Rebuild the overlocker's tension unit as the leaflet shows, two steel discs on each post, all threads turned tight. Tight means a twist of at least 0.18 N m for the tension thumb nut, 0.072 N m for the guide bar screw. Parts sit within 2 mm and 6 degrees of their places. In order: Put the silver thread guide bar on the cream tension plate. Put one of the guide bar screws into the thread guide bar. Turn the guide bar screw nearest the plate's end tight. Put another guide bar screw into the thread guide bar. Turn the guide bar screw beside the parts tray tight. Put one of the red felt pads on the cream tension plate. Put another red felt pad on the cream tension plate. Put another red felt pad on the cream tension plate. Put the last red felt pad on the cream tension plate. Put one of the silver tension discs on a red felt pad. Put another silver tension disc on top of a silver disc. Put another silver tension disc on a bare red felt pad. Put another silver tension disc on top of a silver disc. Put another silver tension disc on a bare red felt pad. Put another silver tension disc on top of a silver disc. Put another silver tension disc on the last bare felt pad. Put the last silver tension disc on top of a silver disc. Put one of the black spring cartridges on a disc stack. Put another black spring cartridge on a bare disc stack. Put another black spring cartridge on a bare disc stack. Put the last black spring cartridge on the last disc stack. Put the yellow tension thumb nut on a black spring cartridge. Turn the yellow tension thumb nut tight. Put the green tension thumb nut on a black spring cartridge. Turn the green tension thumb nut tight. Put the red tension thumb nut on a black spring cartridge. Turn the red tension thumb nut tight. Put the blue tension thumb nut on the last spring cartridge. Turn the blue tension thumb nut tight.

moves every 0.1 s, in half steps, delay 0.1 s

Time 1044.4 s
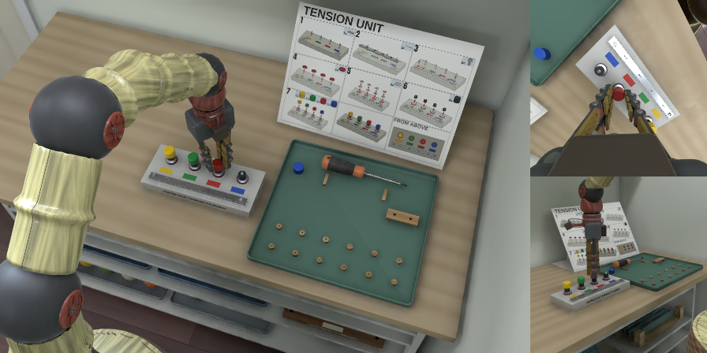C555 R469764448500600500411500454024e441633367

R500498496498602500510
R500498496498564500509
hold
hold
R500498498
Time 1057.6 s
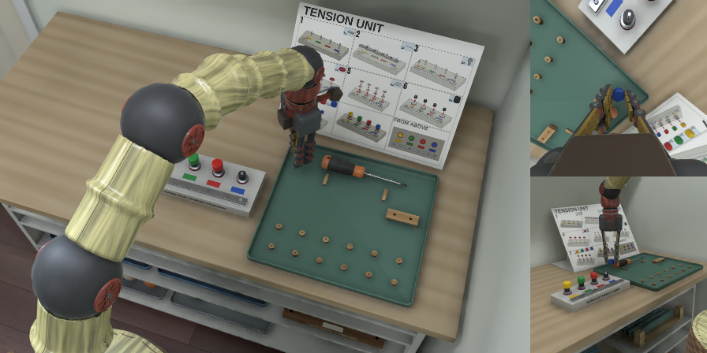C555 R516763453501600500453500588024e463644375

R412476472500470500500
R408490471498470500500
R416500474498474502500
R428502477500478502500
R444506480500482502500
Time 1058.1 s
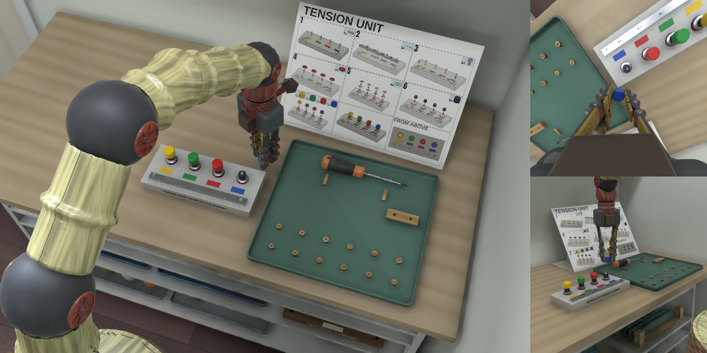C555 R494757447501600500431500572024e451634366

R457508483500486502500
R473512490500492502500
R487514493
R496508496
hold
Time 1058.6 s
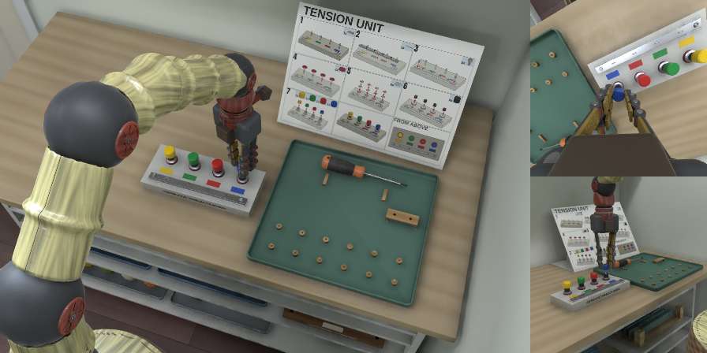C555 R484761444500600500424500565024e446632364

hold
hold
R502498498
R502502496
R502502496
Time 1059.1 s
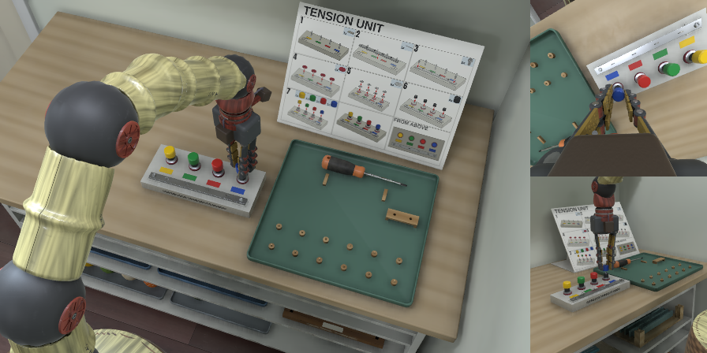C555 R483762444500600500424500565024e446632365

R502502496
R502502498
R500502498
R500502498
R500502496
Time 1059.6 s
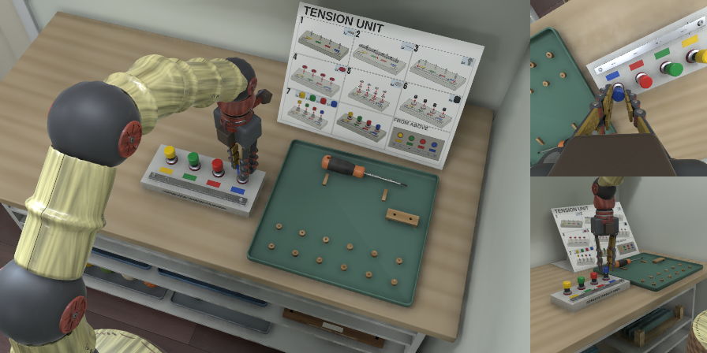C555 R484763444500600500424500565024e447633365

hold
hold
hold
hold
R502498498500544500500
